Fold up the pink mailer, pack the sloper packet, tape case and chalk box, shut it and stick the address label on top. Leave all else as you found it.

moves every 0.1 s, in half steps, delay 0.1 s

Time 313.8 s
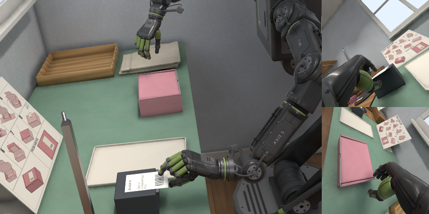C528 R466668693493600507439501421042t515518624i521576625m504576626r488577622l473578609e531625769 L475687505413550499550587501018t515476624i515431625m506456575r490460566l479461559e581633524

hold
L503496500
Lt500496500i499504500
hold
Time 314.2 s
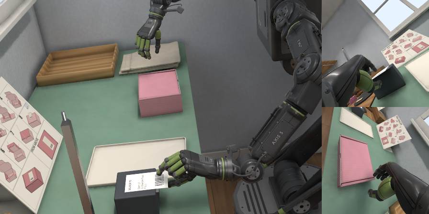C528 R467668693493600506439501421042t515518624i521576625m504576626r488577622l473578609e531625769 L475687505414550498550587501017t515476624i515431625m506456575r490460566l479461559e580634524

Lt500496500i500505500
Lt500496500i500505500
Li500505500
Lt500496500i500505500
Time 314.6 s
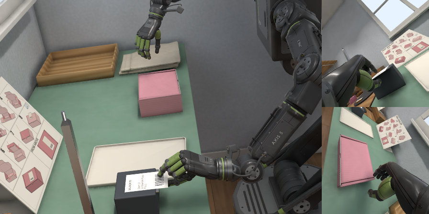C528 R467668693493600507439501421042t515518624i521576625m504576626r488577622l473578609e531625769 L475687505414550498550586501009t515471624i515436626m506456575r490460566l479461559e580634524

Lt500497500i501506500
L501496502t500496500i501506500
Lt500496500i501506500
Lt500496500i501506500
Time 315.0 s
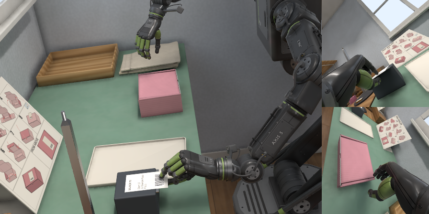C528 R467668693493600506439501421042t515518624i521576625m504576626r488577622l473578609e531625769 L475687505414550498550586501002t515466624i516443626m506456575r490460566l479461559e580634524

Lt500496500i501506499
Lt500496500i500502499
Lt500496500
Lt500497499i500506498m500500499r500500499
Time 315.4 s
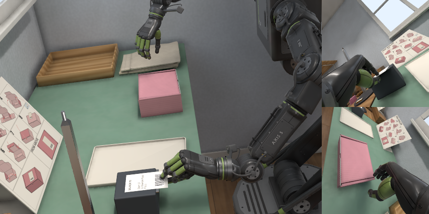C528 R467668693493600506439501421042t515518624i521576625m504576626r488577622l473578609e531625769 L475687505413550498550587501000t515463625i516446626m506456575r490460566l479461559e580634524

Lt501495498i502511497m500500497r500500497l500500498
Ll501500497
Lt501494498m500500497r500500497
Lt500493498i501508497m500500497r500500497l501499498
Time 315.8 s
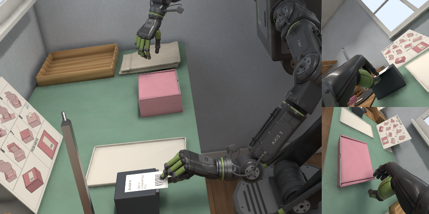C528 R467668693493600506439501421042t515518624i521576625m504576626r488577622l473578609e531625769 L475687505413550498550587501000t515463624i517448626m506456572r490460564l479461557e580634524

Lm500500497r500500497l500500498
Lm500500497r500500497l500500498
hold
L504496502m500500497r500499498l500499498
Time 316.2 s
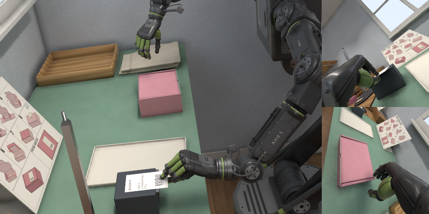C528 R467668693493600506439501421042t515518624i521576625m504576626r488577622l473578609e531625769 L475687505413550498550587501000t515462624i516448626m506456568r491460560l479460555e580634524

L507482502
L510464503
L514432502t501495498m500499498r499499499l500499499
L517406502
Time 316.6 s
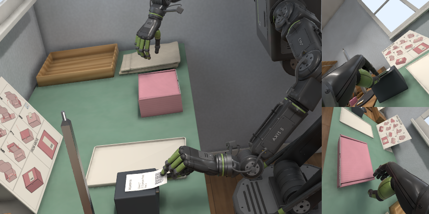C528 R466668692493600507439501421042t515518624i521576625m504576626r488577622l473578609e531625769 L476683505414550498550586501000t515461624i517450625m506456566r491459559l479459553e582632523

L511394502
L505402504i501506498r500499499
L501438502
hold
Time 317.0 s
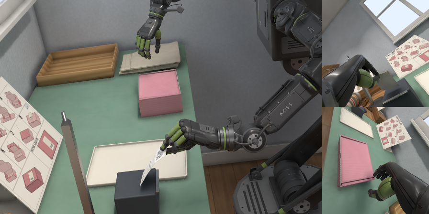C528 R467668693493600506439501421042t515518624i521576625m504576626r488577622l473578609e531625769 L478662505414550498550586501000t515461624i517450625m506455564r490458558l478459552e590620523

hold
hold
R494502502498486501500 L499496546
R484504502498474501500 L496496588500498500500
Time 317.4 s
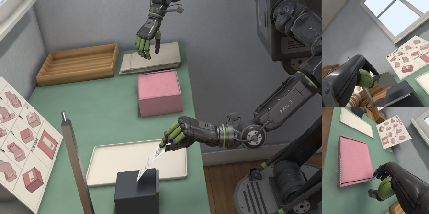C528 R466668692492600506440501420042t515518624i521576625m504576626r488577622l473578609e530625769 L478662506414550498550586501000t515461624i517450625m506455564r490458557l478459552e591618523

R480506503500468500500 L495496606e513502500
R480506503500466500500 L494496608500498503500e503506500
R480506500500466500500 L492496606500498503500e492510499
R478504501500468500500 L493500603500498500500
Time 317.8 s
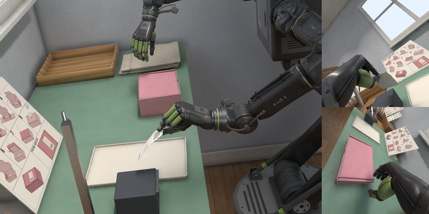C528 R462670692491600504461500408042t515518624i521576625m504576626r488577622l473578609e528628766 L476661528413550497550587502000t515461624i517450625m506455564r490458557l478459552e593618523

R480504500498468501500 L493496603
R480506500498468501500 L494498605
R480506503500468500500e476504468 L494496605500498500500
R480504503500470500500e479500468 L496496604
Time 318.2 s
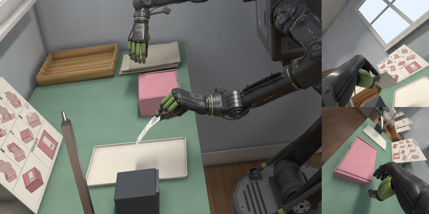C528 R457671692490600501484500401042t515518624i521576625m504576626r488577622l473578609e523630760 L474662551414550497550587502000t515461624i517450625m506455564r490458557l478459552e589622523

R488502501500482500500 L496498604498498501500
R498500501500494500500 L493498603
L494498605500498500500
L495496606
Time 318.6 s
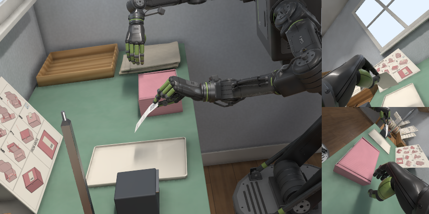C528 R455672692491600500496500400042t515518624i521576625m504576626r488577622l473578609e520630756 L473662573414550496550587502000t515461624i517450625m506455564r490458557l478459552e579631523

L498498604
L501498604e422562536
L504498605500500500500e418560544
L506498604
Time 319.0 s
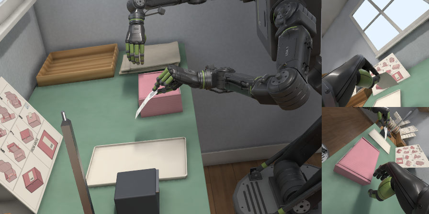C528 R455672692491600501495500400042t515518624i521576625m504576626r488577622l473578609e520630756 L473661596414550495550587503000t515461624i517450625m506455564r490458557l478459552e564645529

L506498604
L507500605
L506500604
L506498604e430550593
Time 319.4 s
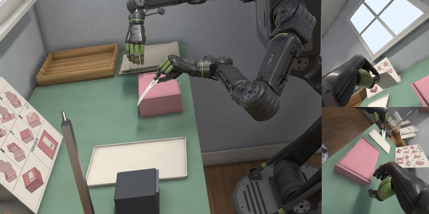C528 R455672692491600501495500400042t515518624i521576625m504576626r488577622l473578609e520630756 L474661618414550495550587502000t515461624i517450625m506455564r490458557l478459552e547658543

L506498604e435542600
L507498605e444538602
L506498604e454532605
L506498604502500499500e459526609
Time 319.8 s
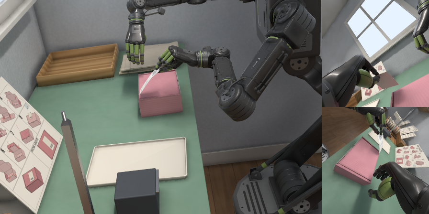C528 R455672692491600500495500400042t515518624i521576625m504576626r488577622l473578609e520630756 L474661641413550495550587502000t515461624i517450625m506455564r490458557l478459552e534668563

L506498604t502494498i501505498e478534610
R502498493 L507502595e497538602
R506502458 L508524557500500497500
R510508417 L510546520501500492500
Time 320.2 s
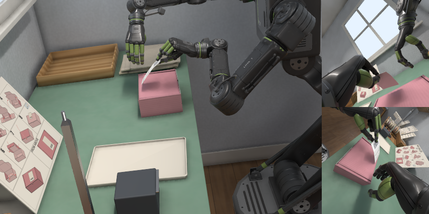C528 R455672691491600500495500400042t515518624i521576625m504576626r488577622l473578609e520630756 L475662662414551495551586502000t515461623i517450625m506455564r490458557l478459552e529676587

R513510395 L519556498502502486500
R513510395e474502449 L529558495503502480500
R511510399e472496443 L532556499502500479500
R510512407 L528548501502500479500
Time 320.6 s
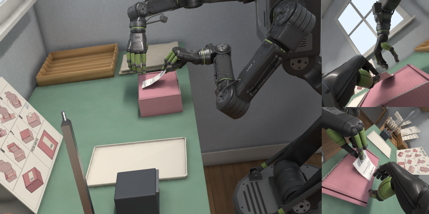C528 R457675670491600501495500400042t515518624i521576625m504576626r488577622l473578609e515631746 L480675662420560496560580503000t515461623i517450625m506455564r490458557l478459552e533681589

R509526443 L518528501501500484500
R506536481
R503536500
R501528502
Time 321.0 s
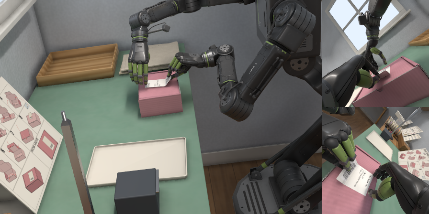C528 R458681660491600501495500400042t515518624i521576625m504576626r488577622l473578609e512633738 L483680663426567496567574504000t515461623i517450625m506455564r490458557l478459552e536684590

R503514500
L502498499
R503504500
hold
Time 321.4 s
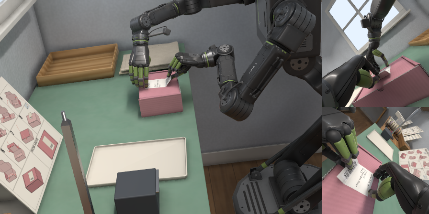C528 R458684660490600500495500400042t514518624i521575625m504576626r488577622l473578609e512635739 L483680663426567496567574504000t515461623i517450625m506455564r490458557l478459552e536684589

Rt501500500i501501501
hold
L502498499
L500498497
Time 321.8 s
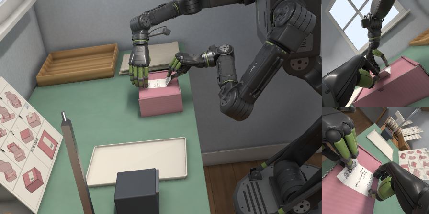C528 R458683660490600500495499400042t515518624i521575625m504576626r488577622l473578609e512635738 L483680663426567496567574504000t515461623i517450625m506455564r490458557l478459552e536684589

hold
Ri500502501
hold
Ri500503500
Lt501497499i500502499
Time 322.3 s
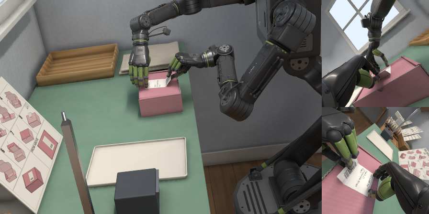C528 R458683660490600500495499400042t515518624i521575626m504576626r488577622l473578609e512635739 L483680663426567496567574503000t516461623i517450625m506455564r490458557l478459552e536684589

Lt500501500i500501500
Lt500502500i500498500
Lt500505500i500496500
Lt500508500i499489499m500501502r500500502l500500502
Rt499500500 Lt500509501i499490500m500500502l500502504
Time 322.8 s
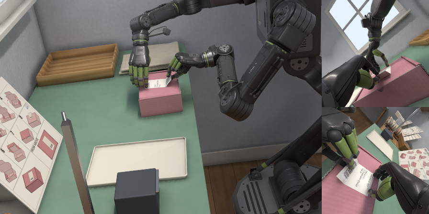C528 R458684660490600500495499400042t515518624i521575625m504576626r488577622l473578609e512635739 L483680662426567496567574503000t516464623i517447625m506455564r490458558l478459552e536684589

Lt500509501m500502505r500502506l500501503
Lt499507501i499497501m500503505r500501505l501502503
Lm500502505r500501505l501501503
Ri501503501 Lm500500502r500500502
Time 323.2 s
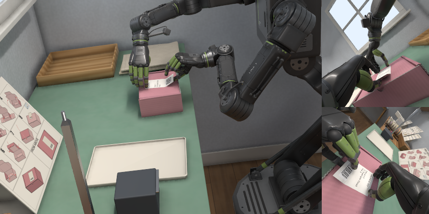C528 R458684660490600500495499400042t515518624i521575625m504576626r488577622l473578609e512635738 L483680662426567496567574503011t515474624i516438625m506458570r490460563l479461556e536684589

L510500500m500499502r500500502l500500502
L527500499t500499500e522518506
L547496502500500497500t500499500m500499502l500500501e534528512
L559490505501500492500e543534520
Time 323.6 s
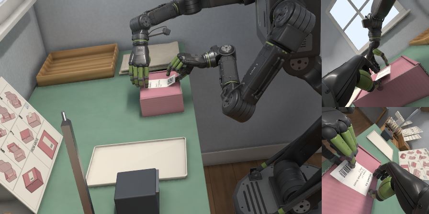C528 R458683660491600499496499400042t515518624i522576626m504576626r488577622l473578609e512635739 L486681662426567496567574504010t515473624i515438626m507458572r490460566l478461559e538685589

Ri499502500 L559484505501500484500m500499502e546536531
L552478506500500477500t500501501e543534540
R500500503 L542474503502500473500e536526551
R500480500501500502500i500499500 L531472501503500470500e529520558
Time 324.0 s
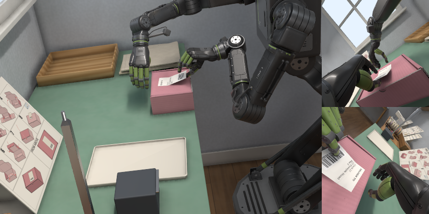C528 R458684660491600500495500400043t515518624i521578626m504576626r488577622l473578609e512636738 L497678663435576496576565504011t515473625i515438626m507457574r490460566l478461559e547692596

R522476499i500498500 L520478500500500477500t500499500e522512549
R558486501 L510488500500500490500
R565500503t501500500 Lt501499499
R537516502
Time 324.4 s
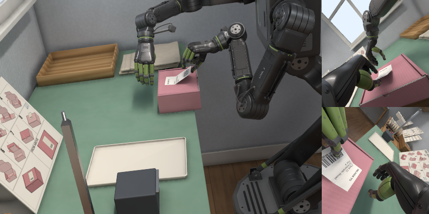C528 R465681660490599501495500400043t514518624i521576626m504576626r488577622l473578609e513634742 L500675664446584497584554504010t515472625i515438626m507457574r490460566l478461559e551695605

R510520500 L500498497t500497500
Lt500497500
R500498500
R500486500
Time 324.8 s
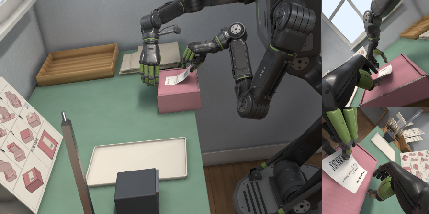C528 R468684660490600500496500400042t515518624i521575626m504576626r488577622l473578609e515635745 L501675663446584497584554504007t515469625i515438626m507457574r490460566l478461559e551695605

R523480500e503484510
R564484502e514484532
R571500504e518492537
R541516501
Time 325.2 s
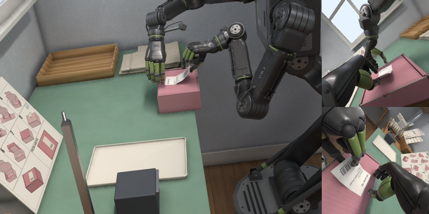C528 R476681661490600501496500400043t515518624i521576626m504576626r488577622l473578609e516633749 L500675663446584497584554504007t515469625i515438626m507457574r490460566l478461559e551695604

R512518499
hold
R499492498
R500468500
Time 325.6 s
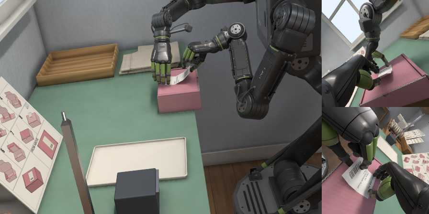C528 R479684661490600500495500400042t515518624i521575626m504576626r488577622l473578609e517634751 L500675663446584497584555504007t515469625i515438626m507457574r490460566l478461559e551695605

R492448516502502499500
R479442546500506497500
R471446567499510496500
R469450579498512494500
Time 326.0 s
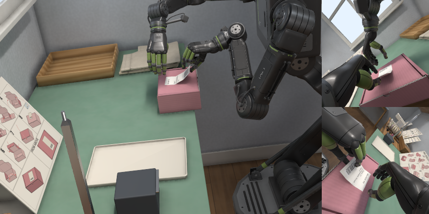C528 R475674668492600501492500400042t515518624i521576626m504576626r488577622l473578609e518630753 L500675663446584497584555504007t515469625i515438626m507457574r490460566l478461559e551695605

R473456583498512494500e527480539
R478464587497514492500e533482543
R483470590497516492500
R484472592497518492500
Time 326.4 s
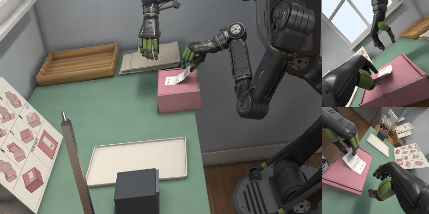C528 R470665686497600499483498402042t515518624i521576626m504576626r488577622l473578609e525626762 L500675663446584497584555504007t515469625i515438626m507457574r490460566l478461559e551695605

R489476571496514495500
R495488534498506497500
hold
hold
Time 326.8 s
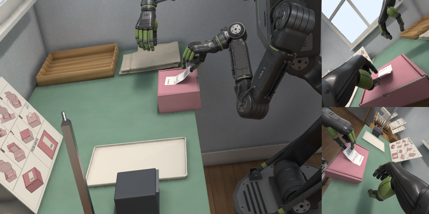C528 R468662699500600496475496403042t515518624i521576626m504576626r488577622l473578609e530626768 L500675664446584497584555504007t515469625i515438626m507457574r490460566l478461559e551695605

hold
hold
hold
R502498496
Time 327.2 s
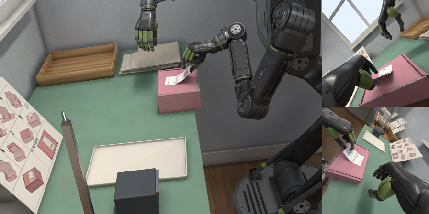C528 R468662698500600496475497403042t515518624i521576626m504576626r488577622l473578609e530626768 L500675663446584497584555504007t515469625i515438626m507457574r490460566l478461559e551695605

hold
hold
hold
R515510464502496503500
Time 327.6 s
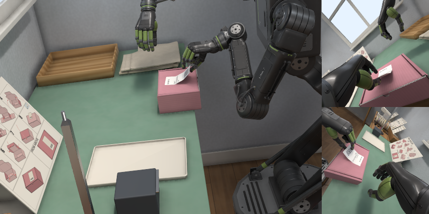C528 R468662698500600497475497403042t515518624i521576626m504576626r488577622l473578609e530626768 L500675663446584497584554504007t515469625i515438626m507457574r490460566l478461559e551695605

R528522428505492506500
R534528412506492508500e476500475
R533528415506492508500
R533528415503492508500
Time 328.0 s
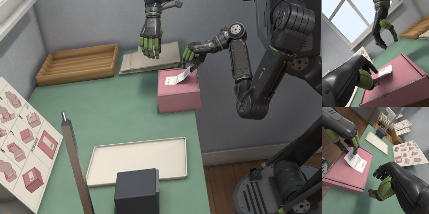C528 R473667684496600500480499402042t515518624i521576626m504576626r488577622l473578609e527627765 L500675663446584497584554504007t515469625i515438626m507457574r490460566l478461559e551695605

R533530417503492508500
R532536420502494506500
R529538425501496504500
R521540452
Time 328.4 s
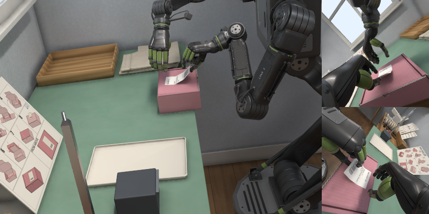C528 R479675667491600502485501401042t515518624i521576626m504576626r488577622l473578609e521628757 L500675663446584497584555504007t515469625i515438626m507457574r490460566l478461559e551695605

R511540482e497514492
R504538499
R501530502
R502518499
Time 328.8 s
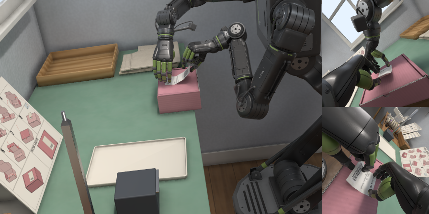C528 R481683663491600502485500401042t515518624i521576626m504576626r488577622l473578609e519632754 L500675663446584497584555504007t515469625i515438626m507457574r490460566l478461559e551695605

L502500499502500499500
Ri500501500 L503508498500500490500e515508514
Ri500502500 L508518497501498482500e523510520
L516518498502498479500e516506518
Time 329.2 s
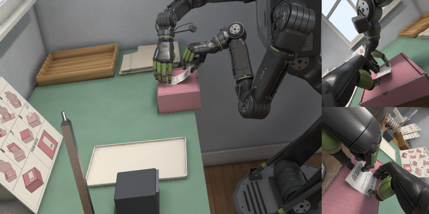C528 R481684662490600501485499401042t515518624i521574625m504576626r488577622l473578609e519633754 L501676663450586497586550504007t515469625i515438626m507457574r490460566l478461559e552696606

L524512499501500482500e501500512
Ri500503500 L530504497502500486500e496498511
Rt499500500 L530500497502500489500e494498509
L519498498e495498506
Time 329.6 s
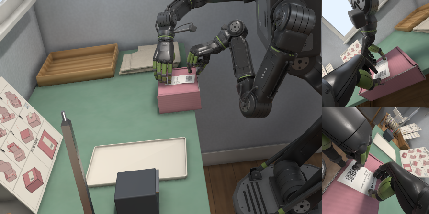C528 R481684663490600501485499401042t515518624i521575625m504576626r488577622l473578609e519633754 L507679663461592498592539505007t515469625i515438626m507457574r490460566l478461559e554696608

Ri500503501 Le497498502
Rm500500499 L502498499
Rt500499500
R501504502
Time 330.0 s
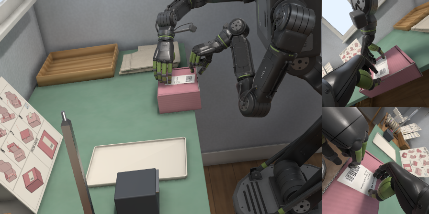C528 R481684663490600501485499401041t515518624i521575625m504576625r488577622l473578609e519633754 L508679663462593498593538505007t515469625i515438626m507457574r490460566l478461559e553696609

R502490506
R504476509i500503501
R524476505i500501500
R543490500i500498500
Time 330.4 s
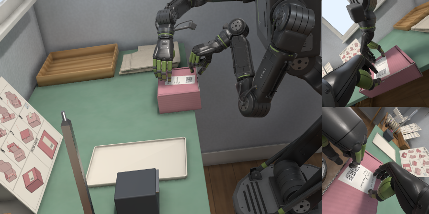C528 R481681664491600501485500401044t515518624i521578626m504576625r488577622l473578609e520632755 L508679663463593498593537505007t515469625i515438626m507457574r490460566l478461559e553696609

R534510499
R514524499
R504520499
R499506498
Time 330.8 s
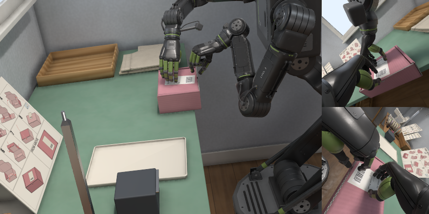C528 R487684664490600501485500401042t515518624i521575626m504576625r488577622l473578609e521633757 L508679663462593498593538505007t515469625i515438626m507457574r490460566l478461559e553696609

R490504500
R477502500e493494490
R460504500
R447504500
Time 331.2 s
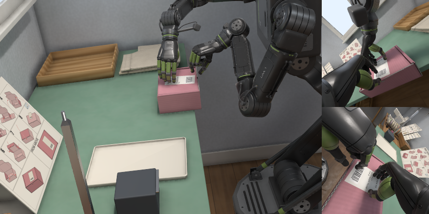C528 R484684664491600501485500401042t515518624i521575626m504576625r488577622l473578609e521633756 L508679663462593498593538505007t515469625i515438626m507457574r490460566l478461559e553696609

R443504501i500502499
R446506501
R456506501i499502500
R466504501501500502500
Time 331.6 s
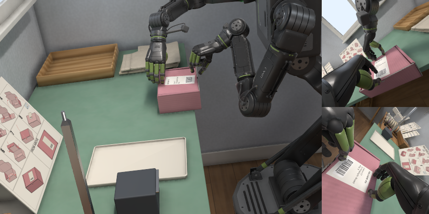C528 R473684664491600501485500401043t517517624i521576625m504576625r488577622l473578609e518633752 L508679663462593498593538505007t515469625i515438626m507457574r490460566l478461559e554696609

R480506500t498501500
R493506500t499507499i500498500m500499500
Rt500512499i500496500m500498500
Rt500512498i500495500m500497500
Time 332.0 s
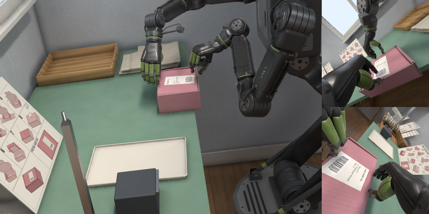C528 R469684664490600501486499401040t516520624i521575625m504575625r488577622l473578609e517634750 L508679663462593498593538505007t515469625i515438626m507457574r490460566l478461559e554696609

R498502501t500504500i499496500m500499500 L502500499500500503500t500506500i500494500
R497486502t499491501i500502500m500502500 L502502499500502513500t500518500i500482500e518510487
R490464503503500500500 L502504499499504526500t500520500i500480500e537518472
R470450497 L504506499499506528500e541518464
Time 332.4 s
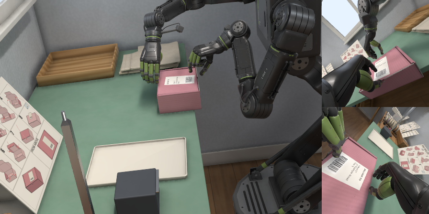C528 R468682664491600501485500401035t515523624i521574625m504575625r488577622l473578609e517634750 L508679663457590498590543504022t515479625i515427626m507456574r490460566l478461559e555697608

R475466497 L506504498499504518500
hold
hold
R486484501 L503502500500502507500
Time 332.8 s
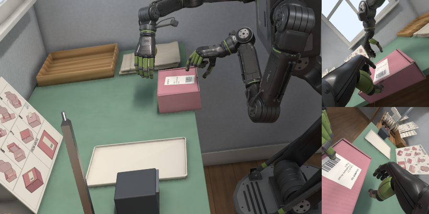C528 R464677664490600502486500401042t515518624i521576625m504576625r488577622l473578609e515631747 L508680663447585499585553502038t515489625i515417626m507456574r490460566l478461559e560699603

R470472500500500503500 L503504500499504516500
R478478497 L502510499500506513500
L502514499500506507500
R502496499 L502516499
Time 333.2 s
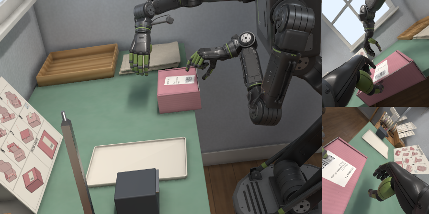C528 R460673664490599501486500401042t515518624i521576625m504576625r488577622l473578609e514629745 L507682664441580500580559499038t515489625i515417626m507456574r490460566l478461559e561699599

L500514500
L497512500
L492510499
L484506499
